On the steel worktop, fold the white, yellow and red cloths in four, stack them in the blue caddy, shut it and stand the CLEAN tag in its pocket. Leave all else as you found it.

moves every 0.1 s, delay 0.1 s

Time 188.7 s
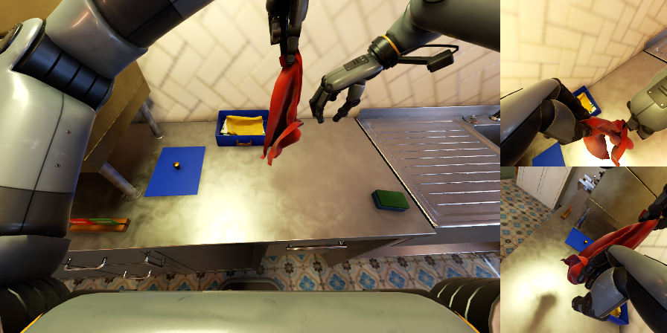C551 R551560341500600500400500509024t516526624i525566625m506567624r487541566e619519265 L523531350514597482496483402000t514462624i524450624m506451625r486457556e437522308 E500552

R509490500t500494500i501507500m500506500
R519482501500501501500
R522483502498503501500
R520491502495506502500i500501500
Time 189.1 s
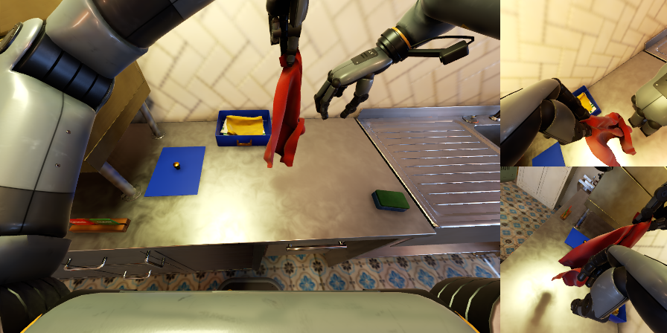C551 R557555341500600500400500510034t516522624i526573625m506572624r487541566e619519263 L523531349514597482496483402000t514462624i524450624m506451625r486457556e438522308 E500552

R517501504493509503500
R515508505492512503500
R513512505490514504500
R513514505489514504500
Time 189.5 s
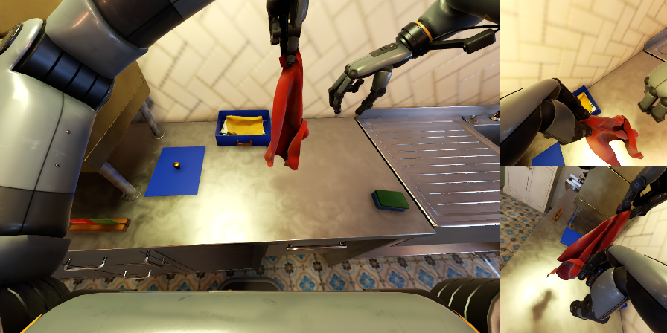C551 R563555342495599491403497522035t516521624i526573625m506573624r487541566e620520263 L523531349514597482496483402000t514462624i524450624m506451625r486457556e437522308 E500552

R513515505490515504500
R513516504490515504500
R513516504489515505500
R513516504489515505500
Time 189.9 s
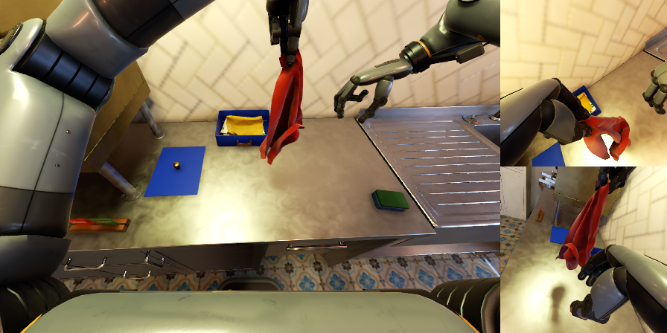C551 R569562344485596477410496544035t516521624i526573625m506573624r487541566e621522262 L523531349514597482496483402000t514462624i524450624m506451625r486457556e437522308 E500552

R512516504490515505500
R511516504491514505500
R510516503492514506500
R507517502493515508500
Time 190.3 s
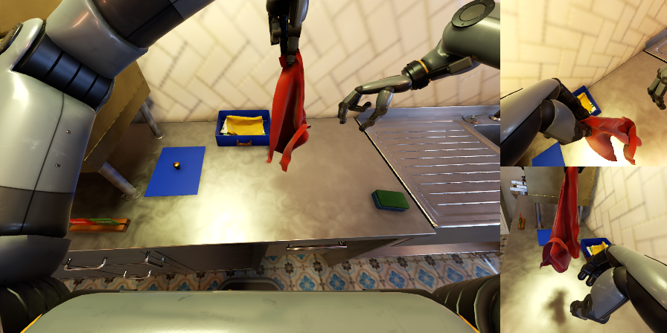C551 R574570346469589466424498565035t516521624i526573625m506573624r487541566e622524261 L523531349514597482496483402000t514462624i524450624m506451625r486457556e437522308 E500552

R505518501494515509500
R503517500494515510500
R502517499495515510500
R501518499495515510500
